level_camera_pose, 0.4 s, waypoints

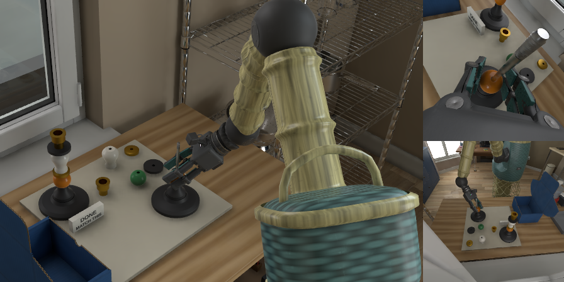R -20 1078 1279, -71 71 2, 1 -2 100, 42. Camera 1191, 4 60 80, 100 -7 0
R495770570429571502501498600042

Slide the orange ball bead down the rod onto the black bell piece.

R495770570429571502501498600062
